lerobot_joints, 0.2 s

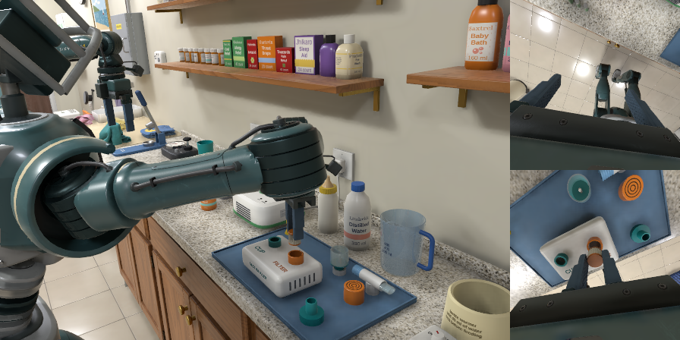R joints 113 55 -114 107 -79 82 -108, 441 -269 136, -2 -1 -100, -40 -91 1, 25. L joints -14 124 42 119 -49 93 -132, 321 266 317, 0 0 -100, 0 -100 0, 110. Torso joints 344. Base. Camera -127 -842 547, 60 73 -32, 76 -65 -6
{"right_j1.pos": 112.5, "right_j2.pos": 55.4, "right_j3.pos": -114.1, "right_j4.pos": 106.6, "right_j5.pos": -79.0, "right_j6.pos": 82.4, "right_j7.pos": -108.5, "right_grip.pos": 22, "left_j1.pos": -13.6, "left_j2.pos": 124.5, "left_j3.pos": 42.4, "left_j4.pos": 119.5, "left_j5.pos": -48.6, "left_j6.pos": 92.8, "left_j7.pos": -132.3, "left_grip.pos": 100, "t1.pos": 343.8, "forward.pos": 0.0, "left.pos": 0.0, "turn_left.pos": 0.0}

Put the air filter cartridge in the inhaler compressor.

{"right_j1.pos": 110.9, "right_j2.pos": 55.4, "right_j3.pos": -114.5, "right_j4.pos": 106.5, "right_j5.pos": -80.2, "right_j6.pos": 81.0, "right_j7.pos": -108.5, "right_grip.pos": 19, "left_j1.pos": -13.6, "left_j2.pos": 124.5, "left_j3.pos": 42.4, "left_j4.pos": 119.4, "left_j5.pos": -48.6, "left_j6.pos": 92.8, "left_j7.pos": -132.3, "left_grip.pos": 100, "t1.pos": 343.8, "forward.pos": 0.0, "left.pos": -0.1, "turn_left.pos": 0.0}
